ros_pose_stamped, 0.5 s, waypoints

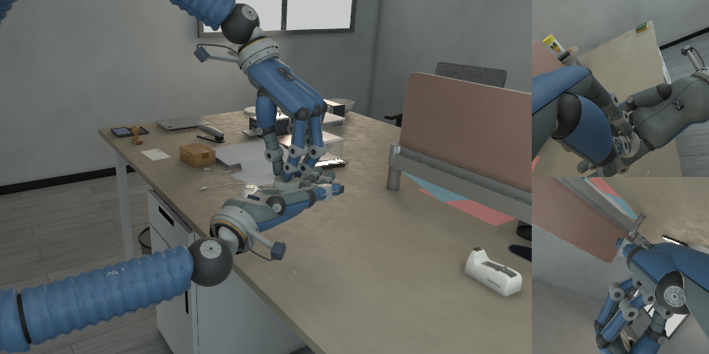R 836 339 351, 17 53 83, 26 79 -55, 45, tips 92 165 119, 46 229 155, 7 245 163, -31 231 156. L 804 355 281, 2 -1 -100, -92 40 -2, 6, tips 26 -58 198, 42 -88 199, 10 -93 199, -19 -68 90. Camera 968 -557 625, -21 91 -37, 97 23 2
right_pose: {position: {x: 0.8357, y: 0.3385, z: 0.3514}, orientation: {x: -0.285, y: 0.043, z: -0.152, w: 0.945}}
right_gripper: {position: 0.0454}
right_thumb: {thumb_x: 0.0922, thumb_y: 0.1654, thumb_z: 0.1185}
right_index: {index_x: 0.0465, index_y: 0.2285, index_z: 0.1546}
right_middle: {middle_x: 0.0074, middle_y: 0.2447, middle_z: 0.1627}
right_ring: {ring_x: -0.0309, ring_y: 0.2306, ring_z: 0.1556}
left_pose: {position: {x: 0.8035, y: 0.3551, z: 0.2814}, orientation: {x: -0.549, y: 0.836, z: -0.010, w: 0.003}}
left_gripper: {position: 0.0058}
left_thumb: {thumb_x: 0.0264, thumb_y: -0.0584, thumb_z: 0.1976}
left_index: {index_x: 0.0422, index_y: -0.0876, index_z: 0.1995}
left_middle: {middle_x: 0.0097, middle_y: -0.0928, middle_z: 0.1989}
left_ring: {ring_x: -0.0185, ring_y: -0.0684, ring_z: 0.0904}

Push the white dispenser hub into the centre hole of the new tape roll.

right_pose: {position: {x: 0.8351, y: 0.3415, z: 0.3628}, orientation: {x: -0.283, y: 0.058, z: -0.145, w: 0.946}}
right_gripper: {position: 0.0424}
right_thumb: {thumb_x: 0.0919, thumb_y: 0.1652, thumb_z: 0.1189}
right_index: {index_x: 0.0464, index_y: 0.2286, index_z: 0.1545}
right_middle: {middle_x: 0.0068, middle_y: 0.2397, middle_z: 0.1687}
right_ring: {ring_x: -0.0306, ring_y: 0.2289, ring_z: 0.1578}
left_pose: {position: {x: 0.8009, y: 0.3566, z: 0.2701}, orientation: {x: -0.549, y: 0.836, z: -0.005, w: -0.003}}
left_gripper: {position: 0.0000}
left_thumb: {thumb_x: 0.0287, thumb_y: -0.0813, thumb_z: 0.1900}
left_index: {index_x: 0.0392, index_y: -0.0773, index_z: 0.1958}
left_middle: {middle_x: 0.0098, middle_y: -0.0816, middle_z: 0.1945}
left_ring: {ring_x: -0.0185, ring_y: -0.0689, ring_z: 0.0910}
